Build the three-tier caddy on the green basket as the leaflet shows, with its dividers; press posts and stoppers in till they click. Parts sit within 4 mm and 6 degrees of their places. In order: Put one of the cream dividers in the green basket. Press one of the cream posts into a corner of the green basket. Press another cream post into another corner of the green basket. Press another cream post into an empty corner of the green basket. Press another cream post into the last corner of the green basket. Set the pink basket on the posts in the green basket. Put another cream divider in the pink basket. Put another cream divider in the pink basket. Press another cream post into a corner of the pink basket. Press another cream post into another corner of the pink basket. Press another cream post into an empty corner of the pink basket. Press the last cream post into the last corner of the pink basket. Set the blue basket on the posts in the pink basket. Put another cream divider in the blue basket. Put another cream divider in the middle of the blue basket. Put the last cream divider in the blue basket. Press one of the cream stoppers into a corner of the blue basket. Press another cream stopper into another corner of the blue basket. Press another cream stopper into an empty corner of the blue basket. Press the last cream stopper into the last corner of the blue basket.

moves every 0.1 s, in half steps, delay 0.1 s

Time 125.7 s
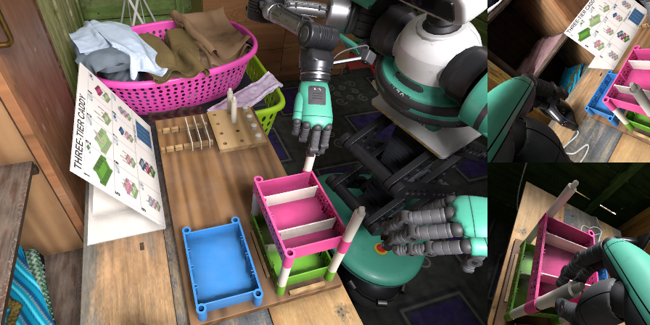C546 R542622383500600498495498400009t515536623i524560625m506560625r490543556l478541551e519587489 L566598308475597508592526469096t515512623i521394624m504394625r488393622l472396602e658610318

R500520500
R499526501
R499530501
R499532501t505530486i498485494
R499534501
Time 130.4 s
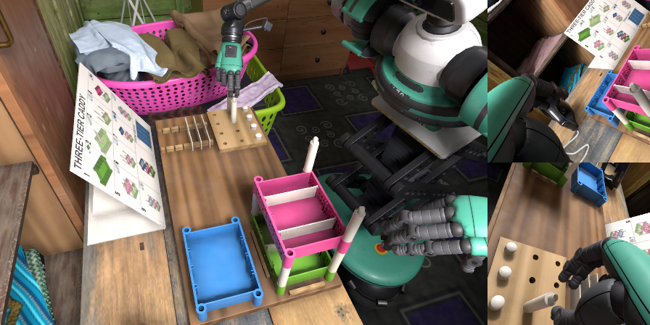C546 R499647474500600500494500400028t515525625i524568625m506568625r490540566l479539559e560590552 L566598308475597508592526469096t515512623i521394624m504394625r488393622l472396602e658610318

R500520500
R500540500
R500554500
R500552500
R501544501
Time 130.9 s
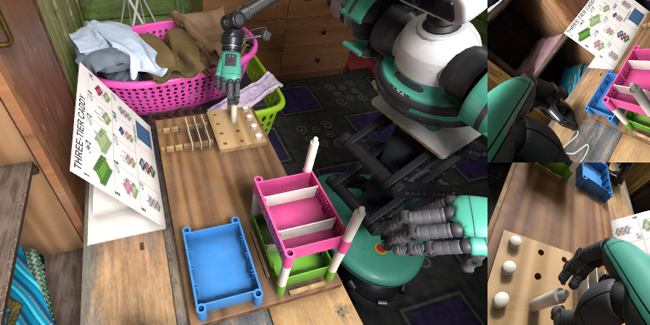C546 R499655473500600500494500400028t515525625i524568625m506568625r490540566l479539559e559591551 L566598308475597508592526469096t515512623i521394624m504394625r488393622l472396602e658610318

R501530501
R500516500
hold
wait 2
Rt500506500i500495500m500494500
Ri500489500m500489500
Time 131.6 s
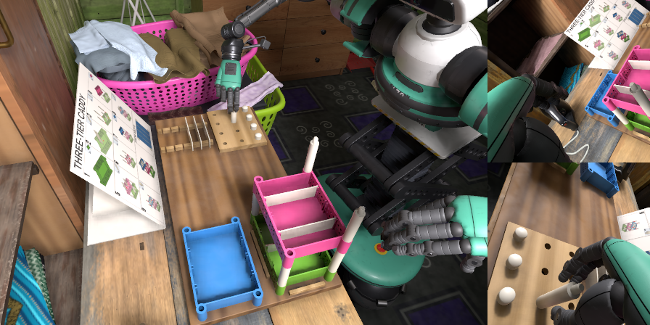C546 R499661474500600500494500400028t515525625i524568625m506568625r490540566l479539559e558591551 L566598308475597508592526469096t515512623i521394624m504394625r488393622l472396602e658610318

Rt500506500m500495500
Rt500505500i499495500m500495500
Rt500504498m500498499
Rt501511496i499496498m500494498r500501498l500500498
Rt502517494i499492497m499492496r500500497
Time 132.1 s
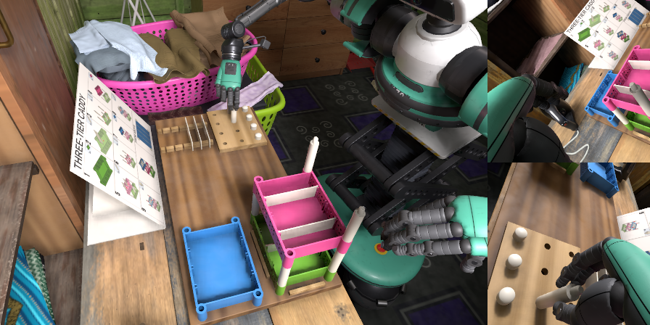C546 R499660474500600500494500400013t515531624i524560626m506560625r490540566l479539559e558591551 L566598308475597508592526469096t515512623i521394624m504394625r488393622l472396602e658610318

Rt502516495r500500497l501500497
R500492500r500500497
R500478500i498492497r500500497l501501497
R503454494r500500497
R505428486r500500497l500500498e504500504
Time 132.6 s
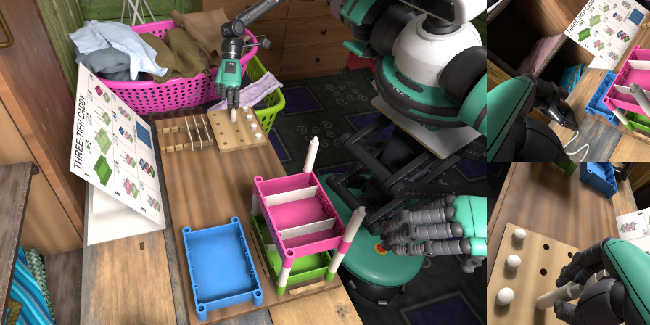C546 R499658473500600500494500400011t515533624i524559625m506558625r490540561l479540555e558591551 L566598308475597508592526469096t515512623i521394624m504394625r488393622l472396602e658610318

R508416466m500494498r500501497l500500498
R512420439499500499500t501516495i498491497l500500498
R517430416t501514496r500501498l500501498
R519440405i498492497
R521448401r499501498l500501499e440504462
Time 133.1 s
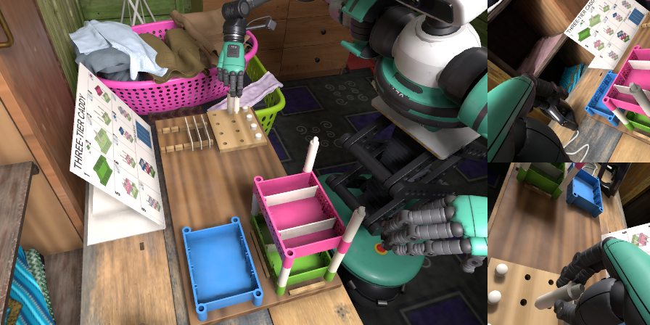C546 R502638459500600500494500400011t515533624i524560625m506558625r490541557l479540552e551592547 L566598308475597508592526469096t515512623i521394624m504394625r488393622l472396602e658611318

R521454398499500501500e437502450
R521458395e435498443
R523464395r500502499l500501499e435500438
R522464394e436498430
R522466394497500500500e441494423
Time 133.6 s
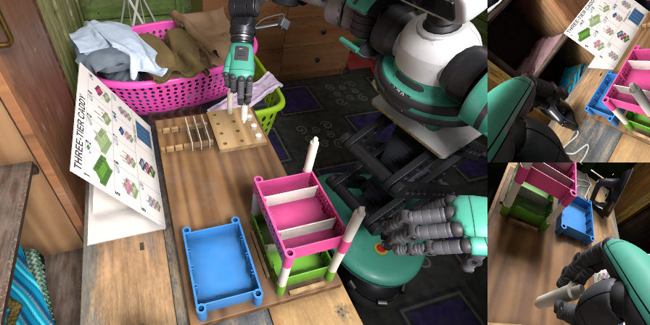C546 R506628435500600499494499400011t515533624i523560625m506558625r490542556l478541551e538592535 L566598308475597508592526469096t515512623i521394624m504394625r488393622l472396602e658610318

R521466392e445490416
R522468394t501517494i499491497m500493497e450486410
R522472394t502519493i499489496m500492496e456488405
R522470394t502521492m500491495e464484404
R523472392e471482400
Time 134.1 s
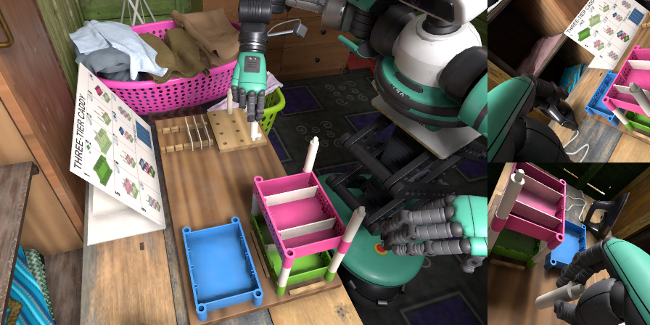C546 R512620407500600499494499400010t515533624i524559625m506558625r490543555l478542550e524590513 L566598308475597508592526469096t515512623i521394624m504394625r488393622l472396602e658610318

R522472391i497489496e480478400
R522474391497498503500
R521474392
R521476392497500500500
R521478392e512478395
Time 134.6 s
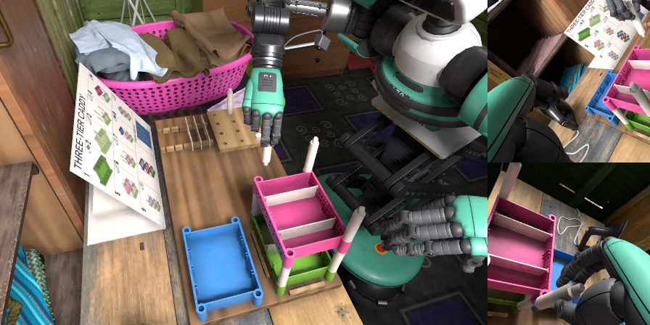C546 R518613376500600498495498400010t515534624i524560625m506559625r490543555l478542550e519584480 L566598308475597508592526469096t515512623i521394624m504394625r488393622l472396602e658610318

R522480391
R522480391497500503500
R521484389
R521490389
R519500396e559484404
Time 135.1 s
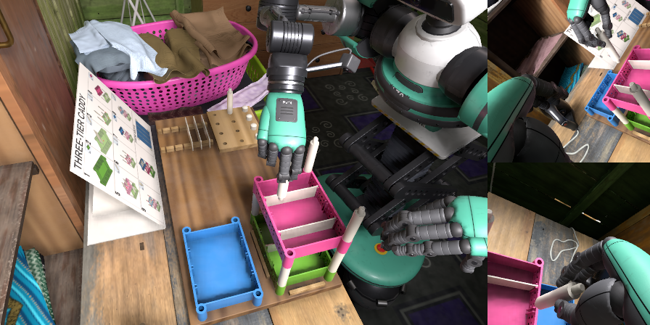C546 R524608347500600498495498400010t515534624i524560625m506559625r490543555l478542550e528580451 L566598308475597508592526469096t515512623i521394624m504394625r488393622l472396602e658610318

R517508411496500501500e558482417
R510514435e546492441
R505520463
R498518484
Rt502516494i498490496m500492496
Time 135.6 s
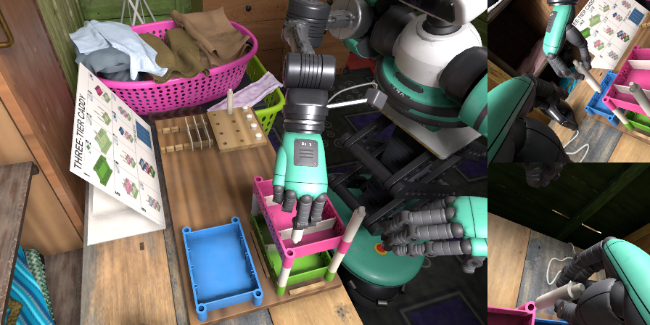C546 R527610330500600497495497400010t515534624i524560625m506559625r490543555l478542550e538578438 L566598308475597508592526469096t515512623i521394624m504394625r488393622l472396602e658611318

Rt502513496i498491497m500493497
hold
hold
hold
hold
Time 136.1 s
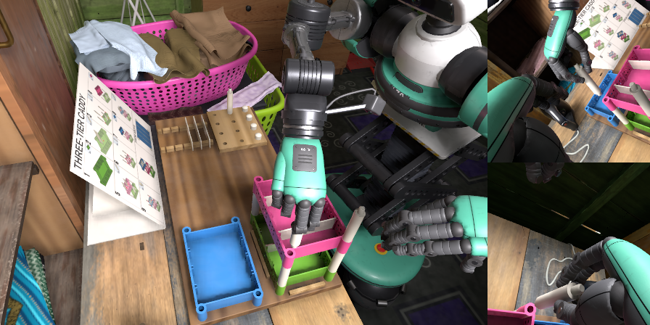C546 R527612330499600496495496400011t515533624i524559625m506558625r490543555l478542550e538579438 L566598308475597508592526469096t515512623i521394624m504394625r488393622l472396602e658611318

R499500501
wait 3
R503514503504500501500
R506526506507500501500
R504528501506500500500
R497522497503500500500
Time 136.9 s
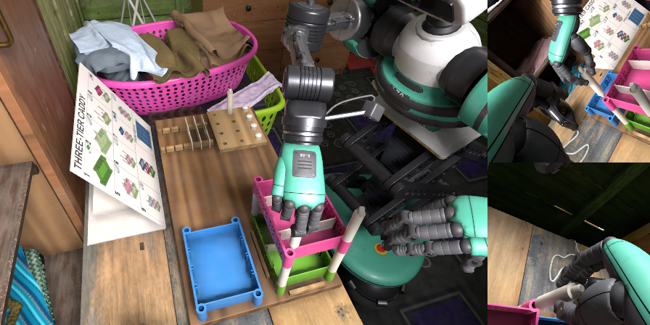C546 R527616330499600499495499400011t515533624i524559625m506558625r490543555l478542550e538580437 L566598308475597508592526469096t515512623i521394624m504394625r488393622l472396602e658611318

R494518494
R496516496
R497514497
R500512500
R501506501
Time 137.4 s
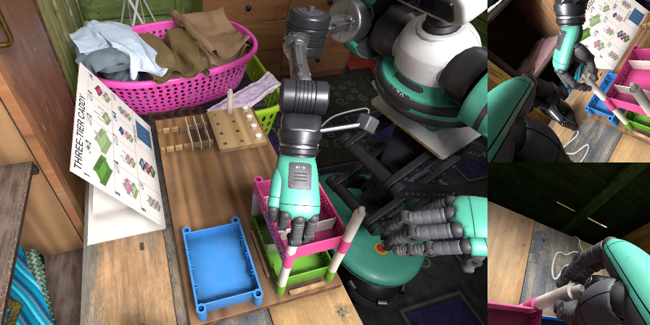C546 R526620329499600500495500400011t515533624i524559625m506558625r490543555l478542550e539582436 L566598308475597508592526469096t515512623i521394624m504394625r488393622l472396602e658611318

hold
hold
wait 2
R500504500t502520493i498489496m499491496
R500508500t502522492i498488496
R501514501
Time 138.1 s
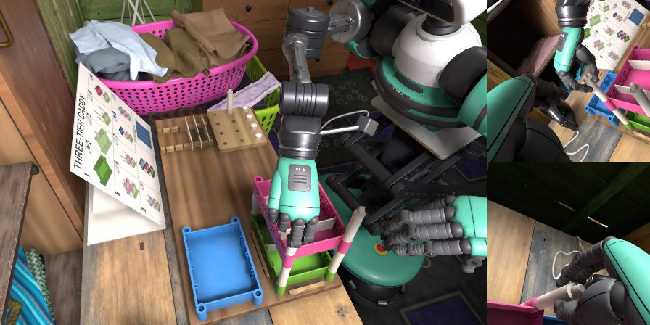C546 R526621329499600500495500400010t515533624i524559625m506558625r490543555l478542550e539583436 L566598308475597508592526469096t515512623i521394624m504394625r488393622l472396602e658611318

R501514501
R500518500
R500524500t504524491i497486495m500489495
R500528500t504527489i497485494m500487494
R499530501t505530487i497483493m500486494
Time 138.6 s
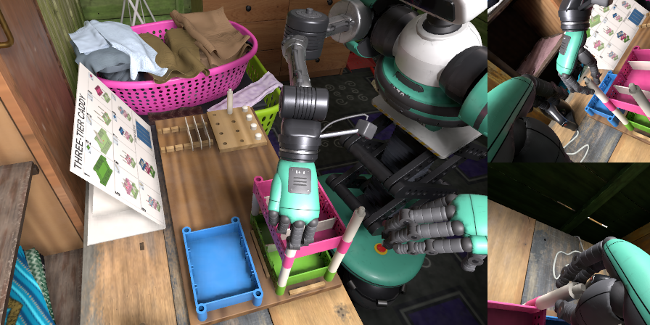C546 R527623329498600499495499400009t514534624i524559625m506558624r490543555l478542550e538584437 L566598308475597508592526469096t515512623i521394624m504394625r488393622l472396602e658611318

R500530500t505531486i497485494m499485493
R500530500
Rm500485493
hold
R499526499t503522491i497488496m501489495
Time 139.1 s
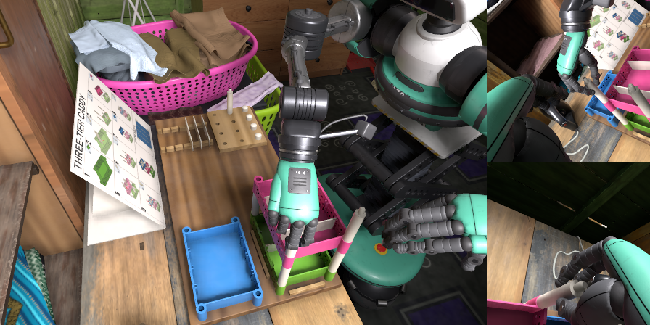C546 R526623330498600498494498400008t515536623i526560625m506558625r490543555l478542550e538584437 L566598308475597508592526469096t515512623i521394624m504394625r488393622l472396602e658611318

R501520499t500507497i498495498m499496498
R501514499t499499500i499499500m498500500
R501506499t500499500i499501500m499501500
R500498500t500499500i500502500m499503500
R500490500t500499500i500502500m499503500
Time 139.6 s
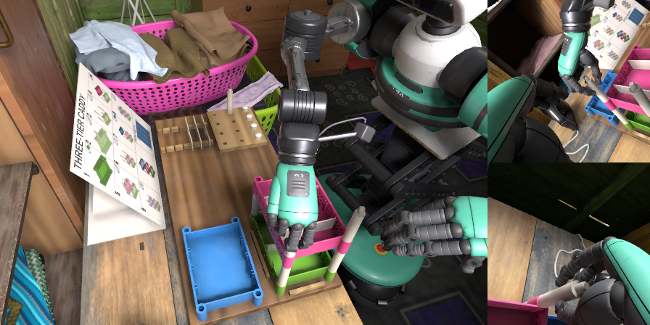C546 R526624329499600500495500400013t514532623i525561625m504559624r490543555l478542550e538585436 L566598308475597508592526469096t515512623i521394624m504394625r488393622l472396602e658611318

R500490500t501496500i500506500m500506501r500499501l500499501
R503490500t501493501i499507500m501507501r500499502l501497503
R501488501i499505500m502506501r500498506l500499504
R500472500i499502500m502504500r500499504l501499503
R500454500r500499506l501499506e511472494
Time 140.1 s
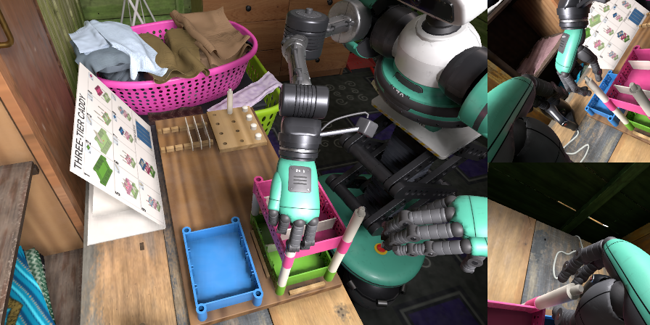C546 R526621330499600500495500400027t514526624i525568625m505567625r490541560l478540554e538584436 L566598308475597508592526469096t515512623i521394624m504394625r488393622l472396602e658610318

R501432501m501501500r500499505l501499504
R501422504l500500504
R496434521r500500502
R490452545r500500501e470470543
R482474577e441478582
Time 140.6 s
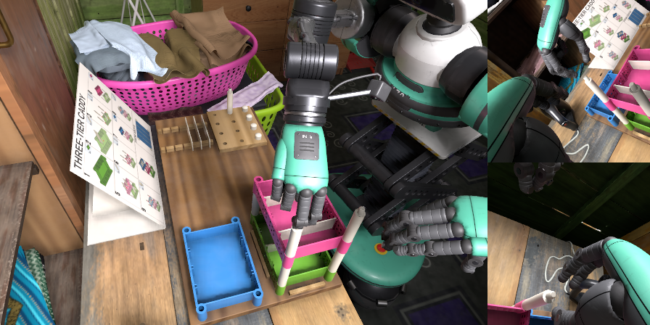C546 R526604334498600500495500400028t514525624i524568625m506568625r490540566l478539559e538574439 L566598308475597508592526469096t515512623i521394624m504394625r488393622l472396602e658610318

R479492599e431486603
R477508611
R478512612
R479518611
R479520611e468514608
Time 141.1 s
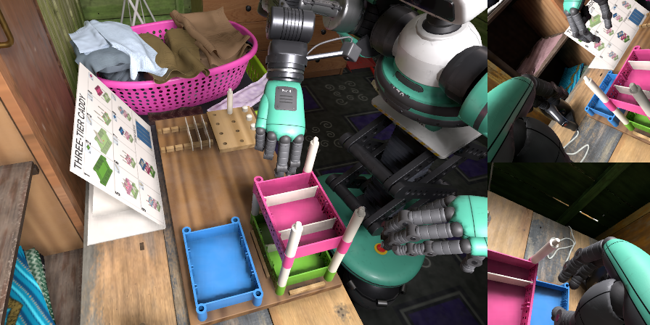C546 R521604358498600499495499400028t514525624i524568625m506568625r490540566l478539559e525573461 L566598308475597508592526469096t515512623i521394624m504394625r488393622l472396602e658610318

R478522609503500497500e478514606
R478522609e486518606
R478524609e493526605
R478524609501500499500e502524605
R478528609e510524604
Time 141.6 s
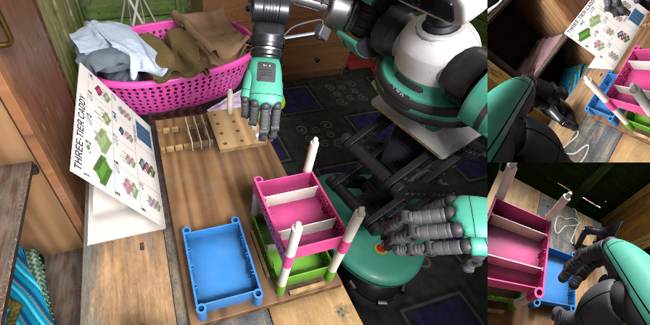C546 R515610388499600499494499400028t514525624i524568625m506568625r490540566l478539559e520579495 L566598308475597508592526469096t515512623i521394624m504394625r488393622l472396602e658611318

R478528609
R478528609
R478528609
R477530608
R478530606e547518587
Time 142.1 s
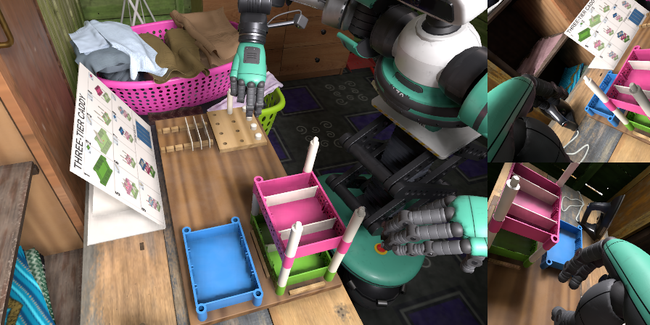C546 R509617416499600499494499400028t514525624i524568625m506568625r490540566l478539559e527586521 L566598308475597508592526469096t515512623i521394624m504394625r488393622l472396602e658611318

R478530606e552512581
R479530608501500499500
R479532608
R478532606
R477532605
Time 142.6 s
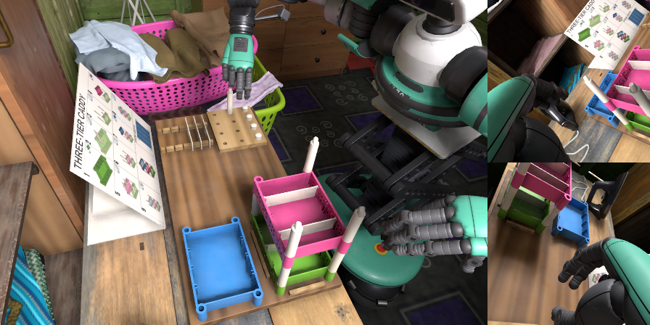C546 R504625441499600500494500400028t514525624i524568625m506568625r490540566l478539559e540590537 L566598308475597508592526469096t515512623i521394624m504394625r488393622l472396602e658611318

R478534604
R478536604
R479538602
R481542601
R481546598
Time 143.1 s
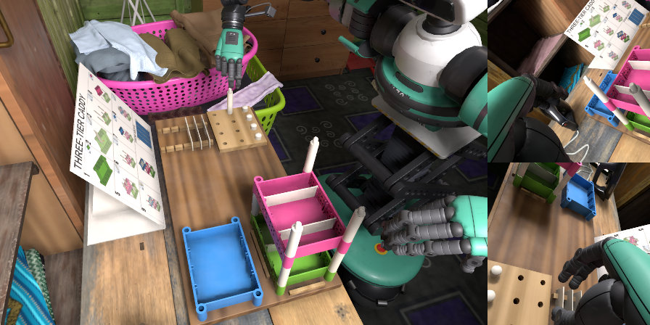C546 R498635471500600500494500400028t514525624i524568625m506568625r490540566l478539559e558591551 L566598308475597508592526469096t515512623i521394624m504394625r488393622l472396602e658610318

R483548584
R487548565501500499500e520506511
R492538540
R495526520
R499514507
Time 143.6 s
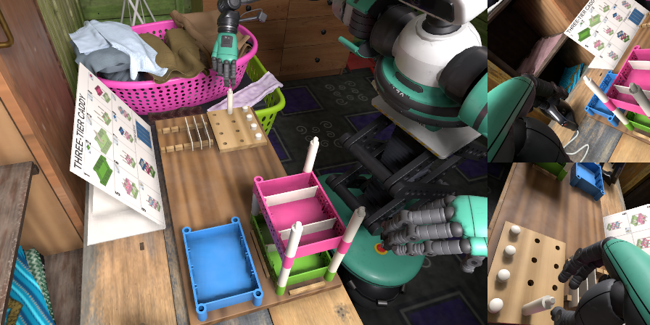C546 R496645485500600500494500400028t514525624i524568625m506568625r490540566l478539559e564592554 L566598308475597508592526469096t515512623i521394624m504394625r488393622l472396602e658611318

hold
hold
hold
R501520499
R501542499
R500554500
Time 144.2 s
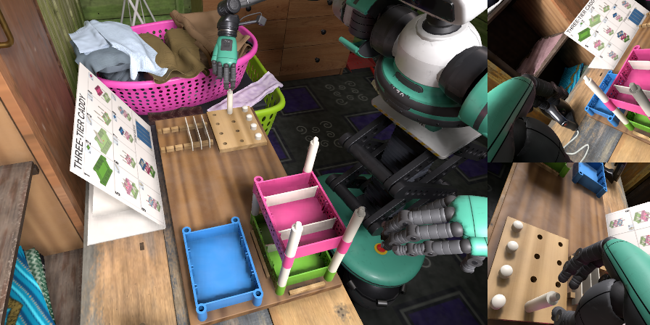C546 R496649486500600500494501400028t514525624i524568625m506568625r490540566l478539559e564592554 L566598308475597508592526469096t515512623i521394624m504394625r488393622l472396602e658610318

R500552500
R501544499
R501530499499500501500
R500516500
hold
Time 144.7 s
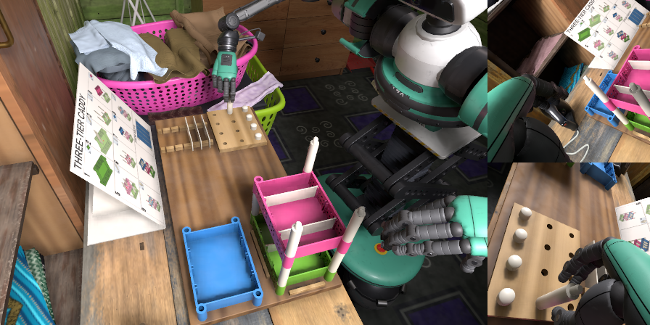C546 R496660485500600500494500400028t514525624i524568625m506568625r490540566l478539559e562592553 L566598308475597508592526469096t515512623i521394624m504394625r488393622l472396602e658610318

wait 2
Rt501505500i500494500m500494500
Rt501511500i500489500m500489500
Rt501504499i499498499m500498499
Rt501511497i499495498m500495498r500500498l501500498
Rt500502499i499497499m500498499r500500501l501500500
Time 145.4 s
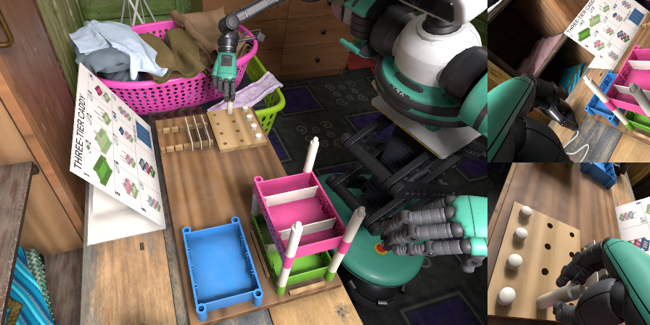C546 R495661486500600500494500400015t515532624i524562625m506562625r490540566l478539559e562592553 L566598308475597508592526469096t515512623i521394624m504394625r488393622l472396602e658610318

Rt500510498i499492499m500493499r500500499l500500499
Rt501517494i498489497m500490496r500500497l500500498
Rt502522492i498489496m500489495r500500497
R500492500r500500497l501501497
R500476500m499490496r500500497
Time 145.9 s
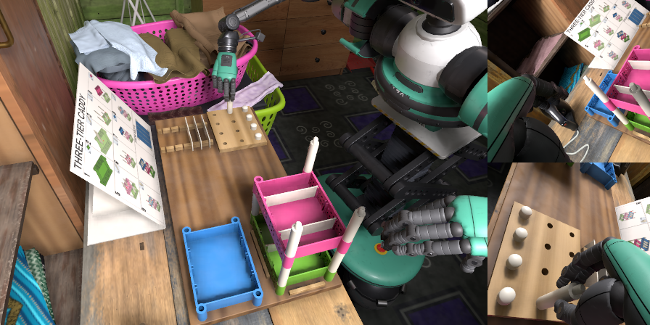C546 R495661486500600500494500400011t515534623i523559625m506560625r490540563l479539557e562592553 L566598308475597508592526469096t515512623i521394624m504394625r488393622l472396602e658610318

R501454496l501501498
R504432484r500500497l500500498
R506422462
R512424436r500501497l500500498
R514432413499500499500
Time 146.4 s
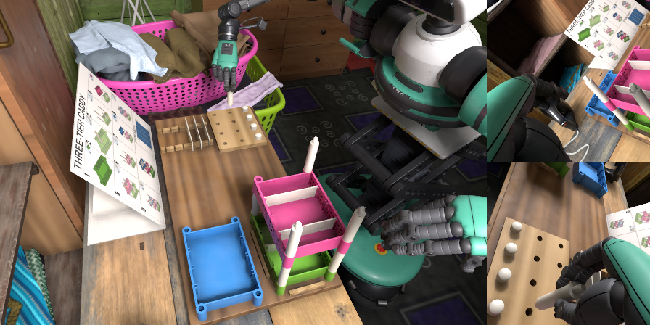C546 R496646480500600500494500400010t515534623i523559625m506559625r490540559l479540553e561591552 L566598308475597508592526469096t515512623i521394624m504394625r488393622l472396602e658610318

R517438402
R517446399t503520493r499501499l500501499
R518450398
R518452395
R518454395r500501499l500501499e438490454
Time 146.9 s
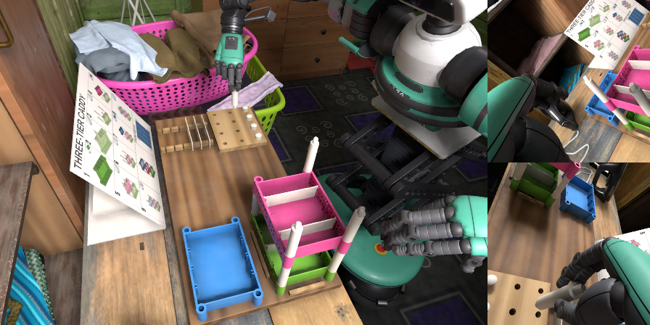C546 R500631455500600499494499400010t515534624i523559625m506559625r490542557l478541552e547592544 L566598308475597508592526469096t515512623i521394624m504394625r488393622l472396602e658610318

R518456395497500500500
R518456395
R519458394
R518460392499500501500
R518462392
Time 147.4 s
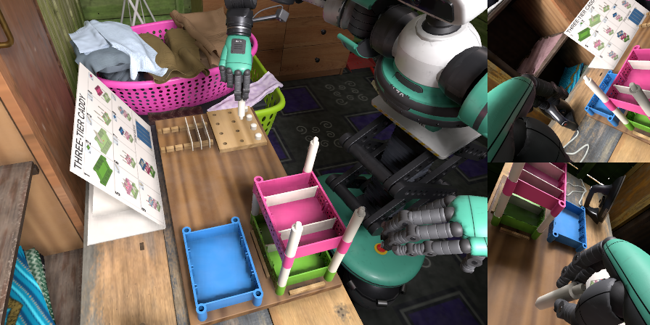C546 R505620427501600499494499400010t515534624i523559625m506559625r490542556l478542551e531588526 L566598308475597508592526469096t515512623i521394624m504394625r488393622l472396602e658610318

R518462392e456472416
R518464392
R519466391496500501500
R519472391
R518474389e483476400
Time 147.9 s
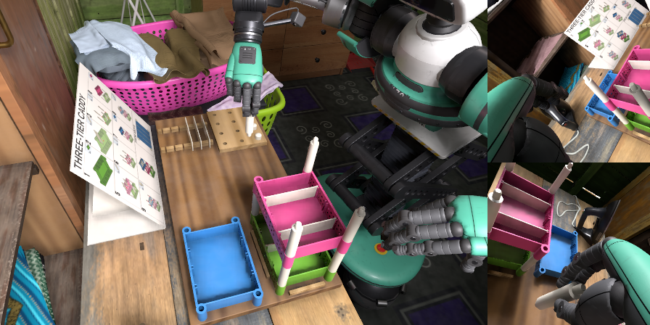C546 R509612402500600498494498400010t515534624i523559625m506559625r490542556l478542551e522582507 L566598308475597508592526469096t515512623i521394624m504394625r488393622l472396602e658610318

R518484395e491474405
R517500408
R511512433
R505520463
R498518487
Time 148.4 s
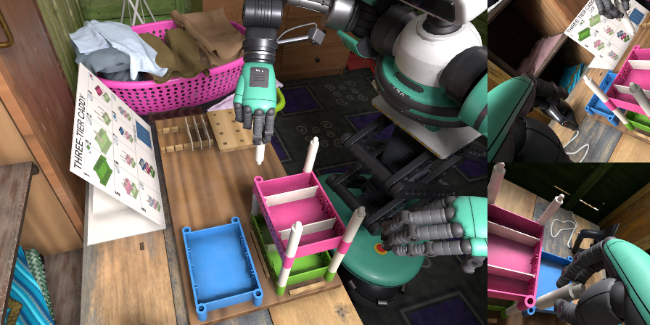C546 R513610377500600498494498400010t515534624i523559625m506559625r490542556l478542551e520578484 L566598308475597508592526469096t515512623i521394624m504394625r488393622l472396602e658610318

R499510499
hold
hold
hold
R506512503500500503500
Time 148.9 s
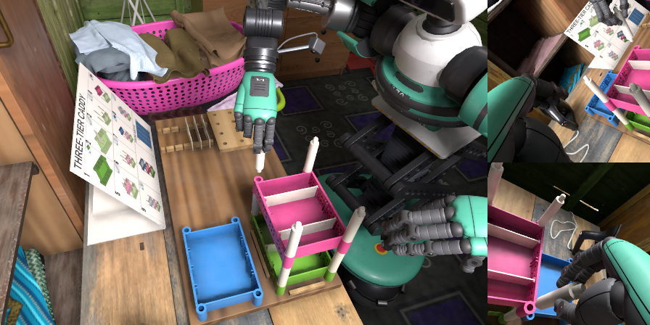C546 R513612375500600497494497400010t515534624i523559625m506559625r490542556l478542551e520579483 L566598308475597508592526469096t515512623i521394624m504394625r488393622l472396602e658610318

R511524505501500504500
R509528503
R501522499
R497518494
R494516494
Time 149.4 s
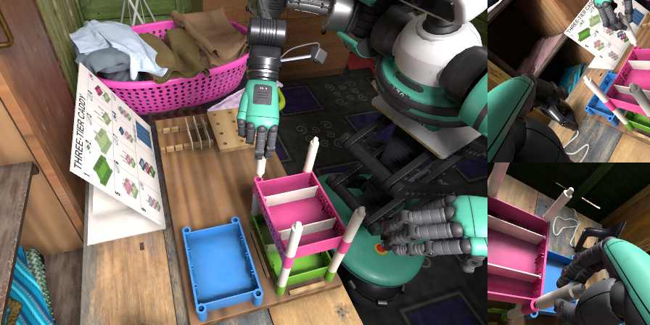C546 R514618375498600498494498400010t515534624i523559625m506559625r490542556l478542551e519581483 L566598308475597508592526469096t515512623i521394624m504394625r488393622l472396602e658610318

R497514497
R500512500
R501506501
hold
hold
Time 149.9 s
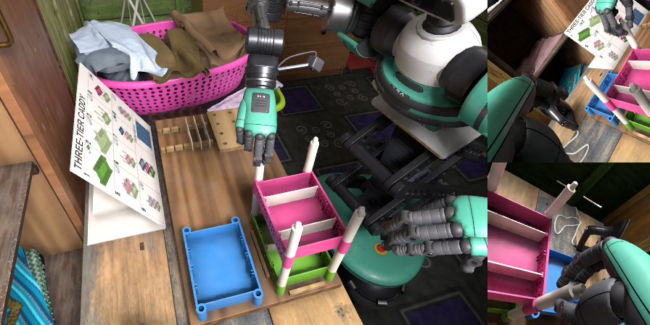C546 R514621375498600498494498400010t515534624i523559625m506559625r490542556l478542551e519583483 L566598308475597508592526469096t515512623i521394624m504394625r488393622l472396602e658610318

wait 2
R500504500t503527488i498485495m500486493r500501500
R500510500t503529487i497484494m500485492
R500514500t504530487i497483494m499484492
R500514500t504530486
R501518501
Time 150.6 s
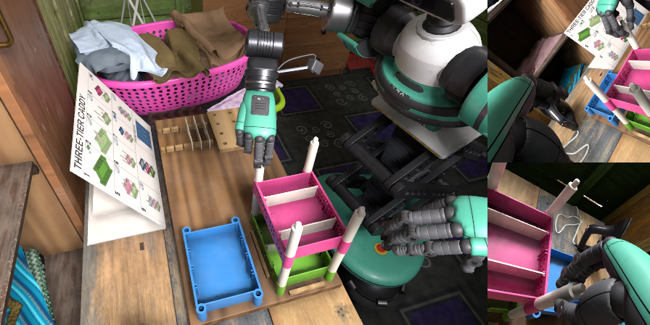C546 R514622374498600497494497400010t515534624i524559625m507559625r490543556l478542551e519583483 L566598308475597508592526469096t515512623i521394624m504394625r488393622l472396602e658610318

R500524500t504529487
R499528501t504527488
R499532501e499506499
R499530501504500499500t503527488i496486494m501486493e500500500
R497530500e500504497
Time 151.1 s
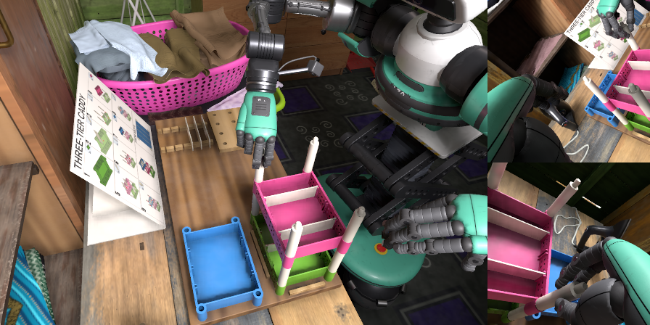C546 R514623375497600496494496400008t515535623i525558625m504558624r490543556l478542551e519584484 L566598308475597508592526469096t515512623i521394624m504394625r488393622l472396602e658611318

hold
hold
R500522500t502521492i498489496m500489495
R500516500t501507498i499496499m500496499
R500508500t500499500i500501500m499500500
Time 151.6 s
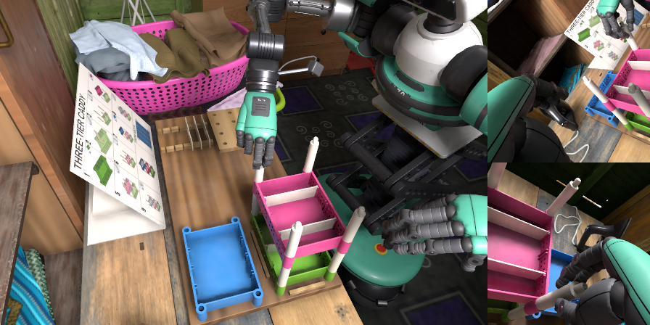C546 R514623375498600497494497400009t515534623i524558625m505559625r490543556l478542551e519583483 L566598308475597508592526469096t515512623i521394624m504394625r488393622l472396602e658611318

R499502501t500499500m500501500
R499500501t500499500i500502500m500502500
R500496500t500499500i500502500m501503500
R500492500t500495500i500507500m500506500r500499501l500499501
R500486500t500494500i499508499m501506500r500500503
